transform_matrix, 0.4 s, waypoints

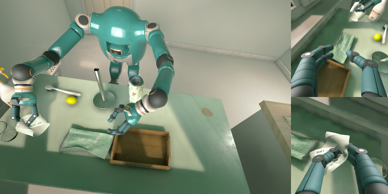R 782 -278 908, 74 13 -66, 35 -91 22, 0, tips 0 -3 146, 12 4 147, -12 5 147. L 760 114 978, 28 -73 -63, -93 -36 0, 31, tips 0 25 146, 12 -23 147, -12 -23 147. Camera 990 231 1511, -60 2 -80, -10 99 10
right matrix: 0.570 0.354 0.741 0.782 0.394 -0.910 0.132 -0.278 0.721 0.217 -0.658 0.908; gripper: 0.000; thumb: 0.000 -0.003 0.146; index: 0.012 0.004 0.147; middle: -0.012 0.005 0.147
left matrix: 0.228 -0.933 0.278 0.760 -0.584 -0.360 -0.727 0.114 0.779 0.003 -0.627 0.978; gripper: 0.031; thumb: 0.000 0.025 0.146; index: 0.012 -0.023 0.147; middle: -0.012 -0.023 0.147

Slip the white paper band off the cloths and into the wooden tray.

right matrix: 0.579 0.396 0.713 0.774 0.359 -0.909 0.213 -0.252 0.732 0.133 -0.668 0.910; thumb: 0.000 0.023 0.130; index: 0.012 -0.015 0.137; middle: -0.012 -0.015 0.137
left matrix: 0.288 -0.922 0.259 0.742 -0.513 -0.378 -0.771 0.100 0.809 0.089 -0.582 0.974; gripper: 0.033; thumb: 0.000 0.026 0.146; index: 0.012 -0.025 0.147; middle: -0.012 -0.025 0.147
